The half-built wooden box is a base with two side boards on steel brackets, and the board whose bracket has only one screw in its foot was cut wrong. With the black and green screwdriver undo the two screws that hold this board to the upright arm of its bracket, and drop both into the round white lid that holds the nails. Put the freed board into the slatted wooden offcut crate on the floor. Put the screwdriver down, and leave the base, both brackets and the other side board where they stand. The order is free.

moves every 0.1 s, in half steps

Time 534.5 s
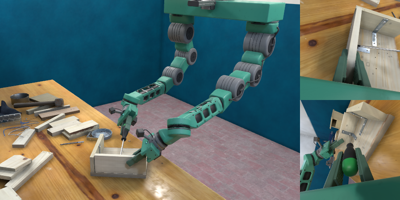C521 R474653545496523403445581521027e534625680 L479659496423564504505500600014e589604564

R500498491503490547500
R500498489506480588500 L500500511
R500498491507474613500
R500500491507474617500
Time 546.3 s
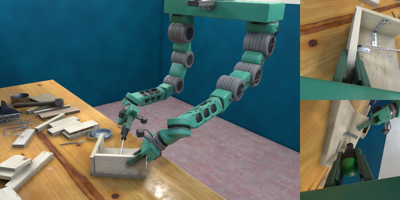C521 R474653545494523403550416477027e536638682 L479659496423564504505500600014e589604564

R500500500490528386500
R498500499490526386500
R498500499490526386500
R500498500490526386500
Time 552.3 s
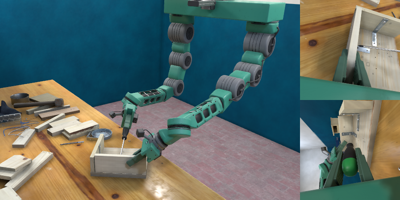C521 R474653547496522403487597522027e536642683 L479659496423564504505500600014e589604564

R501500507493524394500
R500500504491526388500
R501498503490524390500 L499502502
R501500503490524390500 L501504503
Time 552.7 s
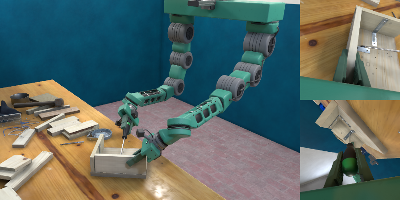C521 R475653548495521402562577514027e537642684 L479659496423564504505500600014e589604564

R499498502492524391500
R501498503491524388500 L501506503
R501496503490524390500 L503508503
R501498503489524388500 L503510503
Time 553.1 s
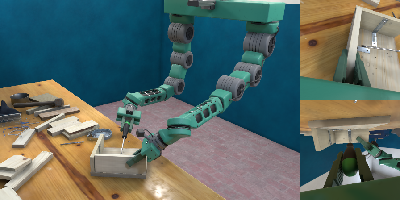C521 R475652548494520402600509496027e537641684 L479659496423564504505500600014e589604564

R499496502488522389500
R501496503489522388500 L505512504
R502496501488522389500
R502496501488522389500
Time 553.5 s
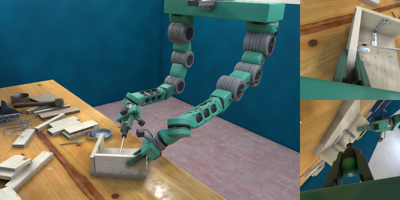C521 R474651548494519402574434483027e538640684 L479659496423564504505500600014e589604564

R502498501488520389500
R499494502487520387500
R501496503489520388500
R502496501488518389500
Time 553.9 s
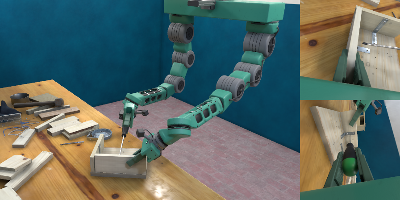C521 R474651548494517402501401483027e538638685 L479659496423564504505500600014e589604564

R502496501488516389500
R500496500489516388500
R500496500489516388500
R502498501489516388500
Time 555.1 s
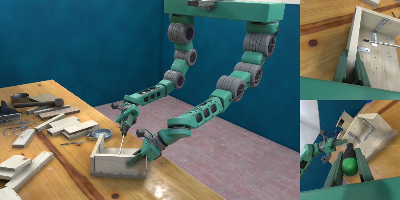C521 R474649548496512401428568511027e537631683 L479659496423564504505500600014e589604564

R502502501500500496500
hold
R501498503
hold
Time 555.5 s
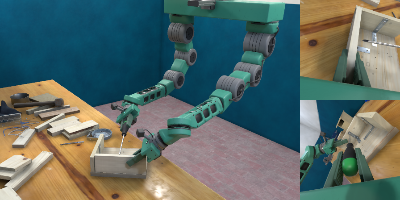C521 R474649548496512401429570512027e537631683 L479659496423564504505500600014e589604564

R501500498499500497500
R496500494500500491500
R494498489498502484500
R496498489499502482500
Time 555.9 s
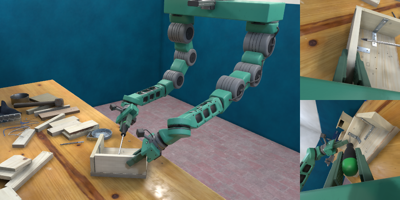C521 R473649546496512401434574512027e535631682 L479659496423564504505500600014e589604564

R501502492498502484500
R501500494499502487500
R500502496499502488500
R500500496 L504512506
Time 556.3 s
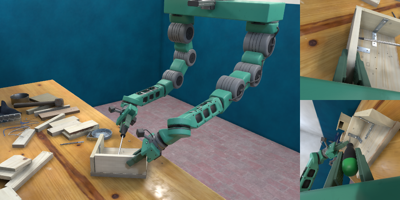C521 R473649544496512401442580512027e535630681 L479659496423564504505500600014e589604564

R501500494 L503512508500502500500
R500498491
R500498489 L502512510500504500500
hold
hold
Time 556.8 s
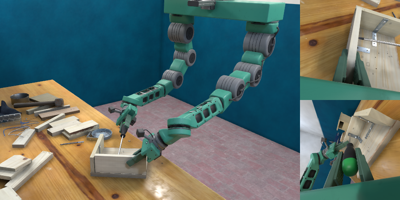C521 R473649544496512401442581512027e534630680 L479659496423564503505500600014e589604564

R501500487 L502512514500506500500
R500500485 L502512521500510500500
R500500480 L499512526503512499500
R500498476500500509500 L499512532503516499500
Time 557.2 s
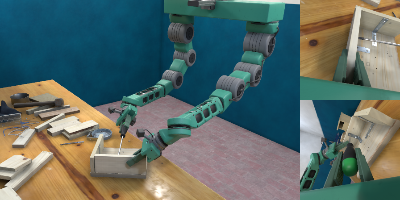C521 R473649544497512401442581512027e534630680 L479659495423564503504501600014e589604564

R500498476505494548500
R500498476508490589500
R502500477508488613500
R504500477508486620500
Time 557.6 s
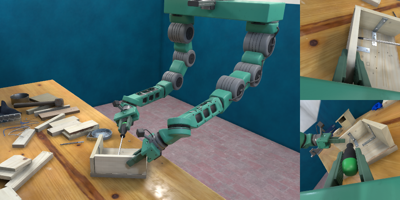C521 R473649544496513401405531508027e534632680 L479659495423564503504501600014e589604564

R504500477510486620500
R502500477510486620500
R503504479510486619500
R501502478510486620500
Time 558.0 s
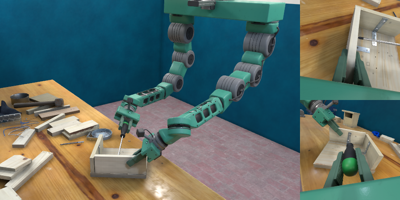C521 R473649544495513401414450498027e535635681 L479659495423564502504501600014e589604565

R501504478510486620500
R501504478510486619500
R501502478512488619500
R501504478510488619500
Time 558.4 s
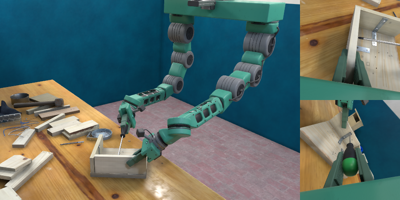C521 R473649544494512401481403489027e535638681 L479659495423564502504501600014e589604564

R500506480511488621500
R498504479511488612500
R498502479509494572500
R498504479504498530500
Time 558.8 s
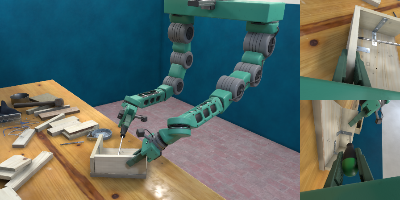C521 R473649544494512401543410487027e535640681 L479659495423564502504501600014e589604565

hold
hold
hold
R499502482507498549500 L500512530503514499500
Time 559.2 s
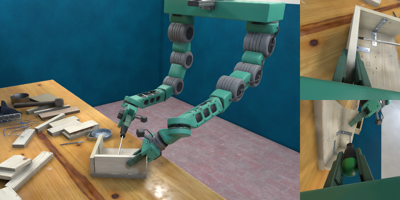C521 R473649544494511401546412487027e535640681 L479659495423564502504501600014e589604565

R499502487509492596500 L499512526
R498502490511488617500 L501512522504512500500
R497502492510488619500 L501512518504510500500
R499502493509488618500
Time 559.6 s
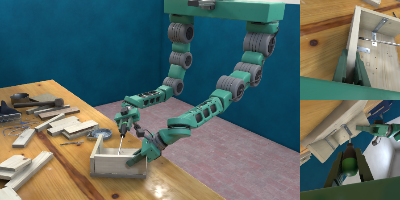C521 R473649544495511401596475492027e535641681 L479659495423564503504501600014e589604564

R499502493509488618500
R497500492510488619500 L503512519
R497500492510488620500 L503512519503508499500
R499502493508488620500
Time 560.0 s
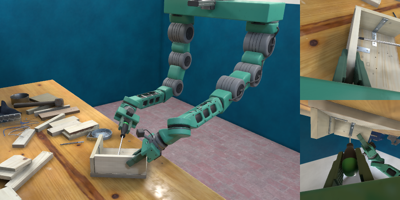C521 R473649544496510401583555502027e535642681 L479659495423564502504501600014e589604564

R499500493508488620500
R499498493508488620500
R500498491510488620500
R501498492510488620500
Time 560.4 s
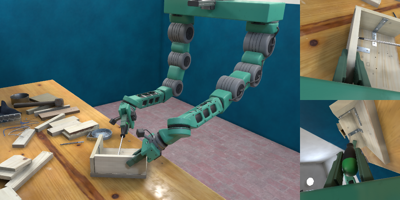C521 R473649544497511401513599511027e535642681 L479659495423564502504501600014e589604565

R501500492507488613500
R501500492505492572500
R501500492502498529500
hold
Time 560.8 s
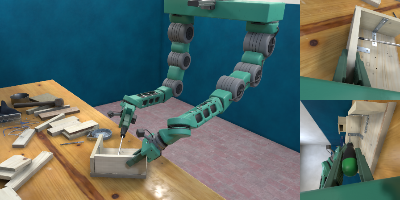C521 R473649544496512401471595512027e535643681 L479659495423564502504501600014e589604565

R500500491499500502500
R500500491
hold
R501500492
R501500494 L502512516503508499500
R501500498 L504512511503506499500
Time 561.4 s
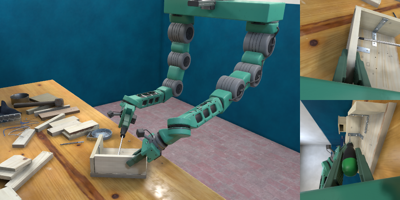C521 R473649544497512401471595512027e535643681 L479659495423564502504501600014e589604564

R502500501497504477500 L505512509503504499500
R502500501495510432500
R502500501491514397500
R500500500491514384500
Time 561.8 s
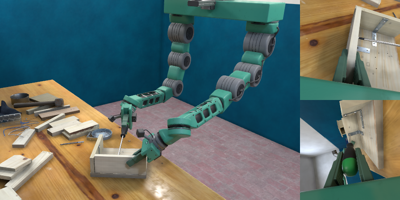C521 R473649544496511401513599511027e535642681 L479659495423564503504501600014e589604564

R500498500491514382500
R500498500491516382500
R502500501491516384500
R499500502491516384500
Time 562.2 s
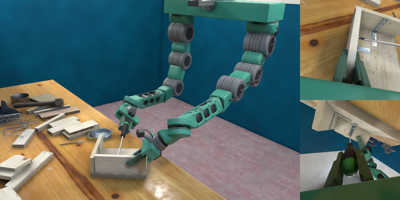C521 R473649544495511401583556502027e535642681 L479659495423564503504501600014e589604564

R499498502491516384500
R499500502491516384500
R499500502491516382500
R499500502491516382500
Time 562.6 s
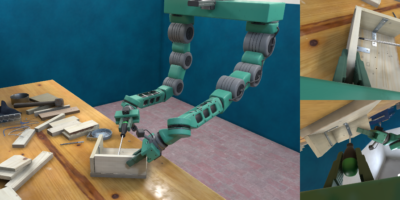C521 R473649544495511401596475492027e535641681 L479659495423564503504501600014e589604564

R499500502491518384500
R499500502491518384500
R499502502491518382500
R497500501491516382500
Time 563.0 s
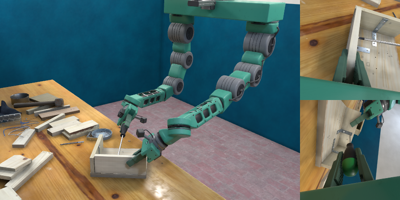C521 R473649544494513401544411486027e536640682 L479659495423564503504501600014e589604564

R499502502491516384500
R499502502491516382500
R499500502493516383500
R499500502493516383500
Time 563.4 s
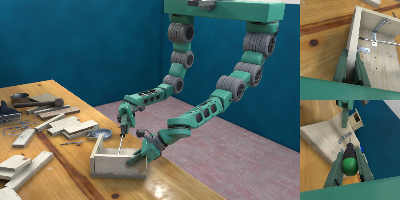C521 R473649544495513401461408490027e535638681 L479659495423564503504501600014e589604564

R499502502493516383500
R501504503491516384500
R501502503491516382500
R502502501493516383500
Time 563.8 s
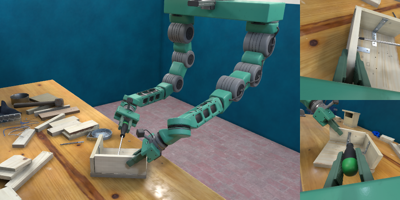C521 R473649544496513401405469500027e535635681 L479659495423564503504501600014e589604564

R500500500492514385500
R501502503492516385500
R501500503492516385500
R501500503491516384500
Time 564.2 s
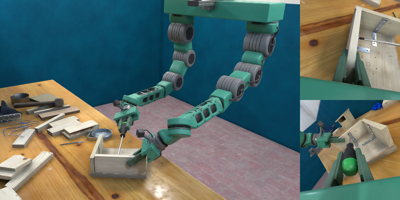C521 R473649544496513401414549510027e535632681 L479659495423564503504501600014e589604564

R500500500492512406500
R500500500496506455500
R499500497499502487500 L503512512
R501500494 L503512517501508498500
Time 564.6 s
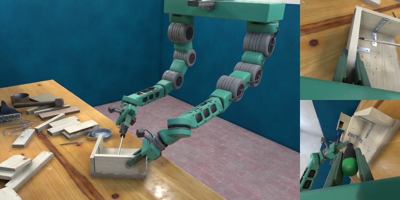C521 R473649544497512401442581512027e534631680 L479659495423564503504501600014e589604564

R500500491501498527500 L503512519
R500500491505494572500
R500500491508488604500
R500500491509488618500
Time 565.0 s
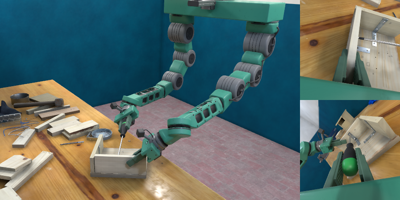C521 R473649544497513401414551509027e534632680 L479659495423564502504501600014e589604565

R501500492510488620500
R501500492508488620500
R499500493510486620500
R499500493510486620500
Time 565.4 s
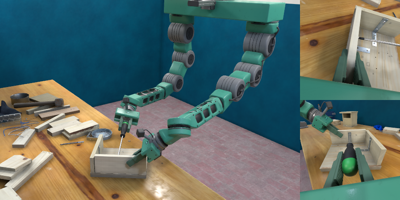C521 R473649544496513401405469500027e535635681 L479659495423564502504501600014e589604565

R500500491510488620500
R501502492508488620500
R500502491510488620500
R499500493509488622500
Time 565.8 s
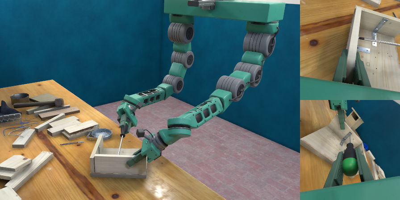C521 R473649544495513401460409490027e535638681 L479659495423564502504501600014e589604565

R499500493510488620500
R499500493510488619500
R499500493510488620500
R499502493508488620500
